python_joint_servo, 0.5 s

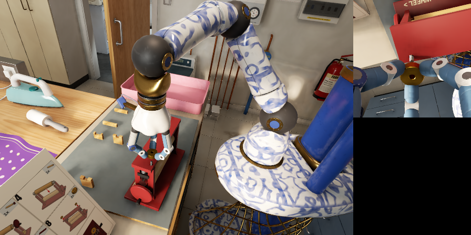R joints 36 38 83 97 -39 81 -152, 466 146 235, 0 -1 -100, -91 -42 0, 21, tips 0 -18 146, 15 9 146, -17 9 146. Torso joints 572. Base. Camera 454 512 621, -9 -80 -60, -100 6 8
arm.servo_j([0.630, 0.668, 1.447, 1.692, -0.678, 1.406, -2.654])
arm.gripper.move(0.021)
arm.move_thumb(0.000, -0.018, 0.146)
arm.move_index(0.015, 0.009, 0.146)
arm.move_middle(-0.017, 0.009, 0.146)
torso.move(0.572)
base.move(0.000, 0.000, 0.000)

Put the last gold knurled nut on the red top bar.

arm.servo_j([0.616, 0.693, 1.413, 1.728, -0.707, 1.357, -2.638])
arm.gripper.move(0.006)
arm.move_thumb(0.000, -0.007, 0.141)
arm.move_index(0.000, 0.002, 0.138)
arm.move_middle(-0.002, 0.001, 0.137)
